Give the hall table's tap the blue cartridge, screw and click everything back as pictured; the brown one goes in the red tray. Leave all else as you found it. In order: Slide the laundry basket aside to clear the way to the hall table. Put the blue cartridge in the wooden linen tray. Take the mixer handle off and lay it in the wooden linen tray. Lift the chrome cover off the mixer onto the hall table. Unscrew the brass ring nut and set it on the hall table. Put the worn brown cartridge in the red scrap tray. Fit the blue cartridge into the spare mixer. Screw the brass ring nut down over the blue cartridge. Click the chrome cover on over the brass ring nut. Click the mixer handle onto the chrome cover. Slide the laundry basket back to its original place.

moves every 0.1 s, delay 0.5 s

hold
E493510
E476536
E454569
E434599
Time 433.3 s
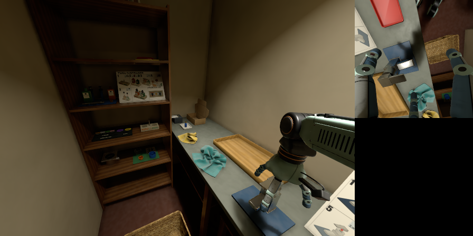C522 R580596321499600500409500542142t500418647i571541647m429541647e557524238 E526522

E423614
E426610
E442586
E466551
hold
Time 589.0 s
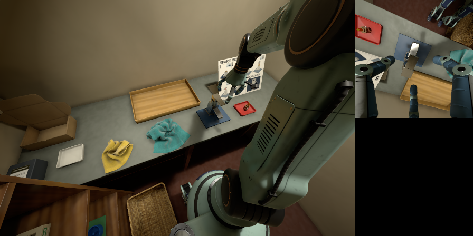C556 R566616369500600500402500479090t500447646i546527647m454526646e551513294 E482556

B498498512
B497496521
B496493530
B496491538
B495490546
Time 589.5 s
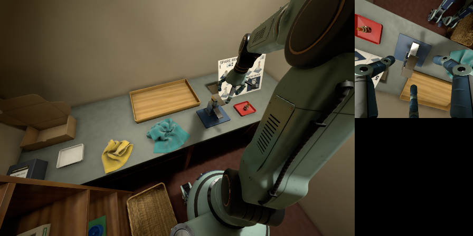C556 R566616369500600500402500478090t500447646i546527647m454526646e551513293 E482556

B493489553
B492487560
B492485565
B492484570
B491484574
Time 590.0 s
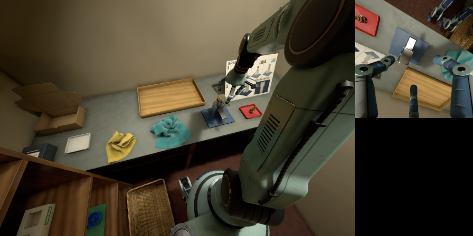C556 R566616369500600500402500478090t500447646i546527647m454526646e550513294 E482556

B491483577
B490482580
B490482581
B490482583
B491482581
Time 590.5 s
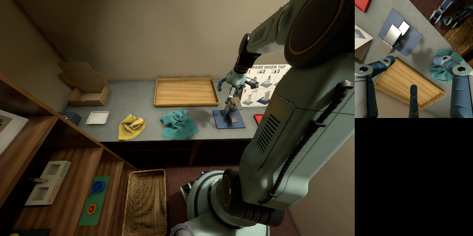C556 R566616369500600500402500478090t500447646i546527647m454526646e550513294 E482556

B491482580
B491483577
B491484574
B491485570
B492486564
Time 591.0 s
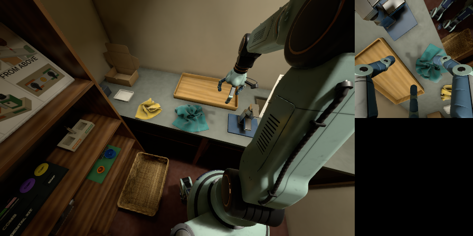C556 R566616369500600500402500478090t500447646i546527647m454526646e550513294 E482556

B493487559
B493488553
B494490546
B495492538
B496493530
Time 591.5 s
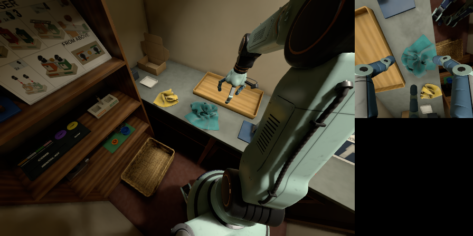C556 R566616369500600500402500478090t500447646i546527647m454526646e551513294 E482556

B497495521
B498497512
hold
hold
hold
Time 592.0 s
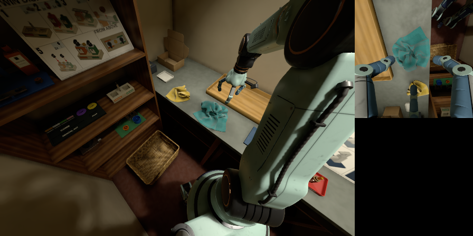C556 R566616369500600500402500478090t500447646i546527647m454526646e550513294 E482556

hold
R487501497500502500500t500503500i498499500m502499500
R471502494500505499500t500513500i490494500m511494500
R458502492499506499500i490494500
R451503491499507500500t500512500i490494500m511494500
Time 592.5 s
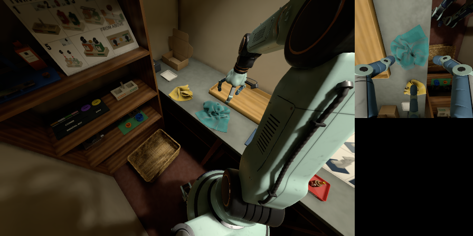C556 R566616369500600500402500478090t500447646i546527647m454526646e551513294 E482556

R448504491500508500500t500510500i490494500m509495500
R447505490500508500500t500508499i490494498m510494498
R447506489499508500500t500503500i497498500m503498500
R448508489499509500500t500508498i490494497m510494497
R449511489500510500500t500518494i478488491m521488491
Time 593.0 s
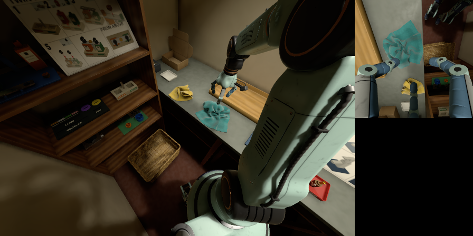C556 R552617366501600499401501485069t500459646i537522647m463521647e547512291 E482556

R449514488500510500500t500504500i494497499m506497499
R451519487499511501500t500492503i508505504m491505504
R453523487499511501500
R455527486499511500500
R458531485500511500500
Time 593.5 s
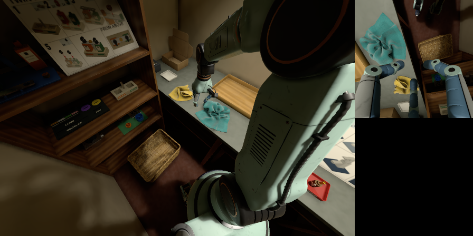C556 R524620360503600499400503502041t500471645i525514645m476514645e539511289 E482556

R462535484500511500500m499501500
R465539484500511500500
R470541485500511500500
R474544485500511500500
R478547485500511500500
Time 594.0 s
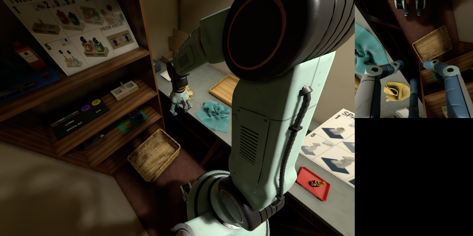C556 R498632352504600497403504522048t500468647i527516647m472516647e529515294 E482556

R482548485500510500500
R485550485500510500500
R486550486500510500500
R487550487500509500500
R488551488500508499500
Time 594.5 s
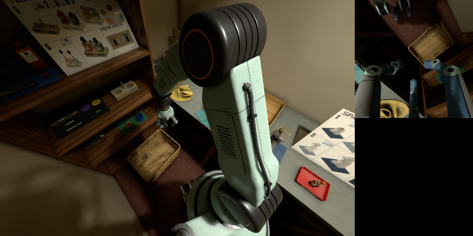C556 R481655343505600496409506542049t500467647i528516647m472516647e515524302 E482556

R490552488500508499500
R490553489500507500500
R492552490500506500500
R493552491500505500500
R494553492500503500500
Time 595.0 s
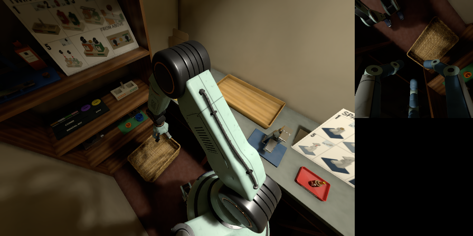C556 R473682335506600495419507558049t500467647i528516647m472516647e500540311 E482556

R495553492
R495554493
R496553494
R498554494
R499553495
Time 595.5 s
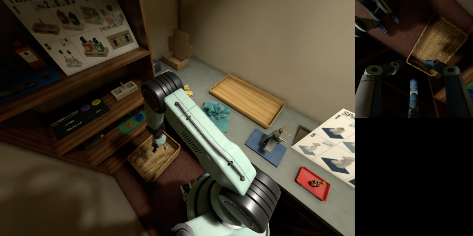C556 R469711330507600494426509567049t500467647i528516647m472516647e487564317 E482556

R499552496
R500549496
R500541497
R500531498
R500521499
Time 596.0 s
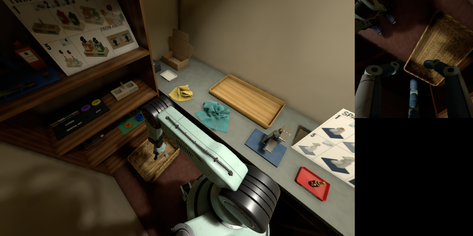C556 R467741326507600494427510567049t500467647i528516647m472516647e480591319 E482556

R501513499
R501507500
R500502500
hold
hold
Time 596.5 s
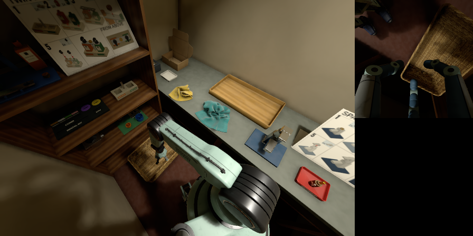C556 R467763324507600494426510567049t500467647i528516647m472516647e480616317 E482556

hold
R500504498e501504499
R501511496e502512498
R502518495e505520496
R500521500500500500500e506523497
R501526500e507529497
